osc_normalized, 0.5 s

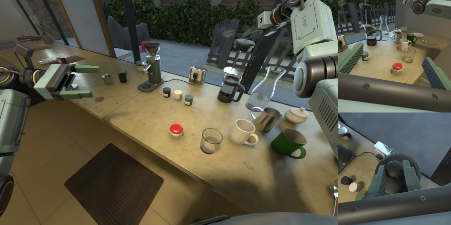R 683 -540 381, 81 5 -59, 6 -100 -1, 30. L 494 146 310, -6 -100 -7, -98 7 -19, 110. Camera 103 -18 488, 72 -16 -67, -21 -98 0

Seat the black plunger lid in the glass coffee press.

[-0.025, -0.004, -0.012, -0.023, 0.177, -0.277, 0.99, 0.000, 0.000, 0.000, 0.000, 0.000, 0.000, -1.00]
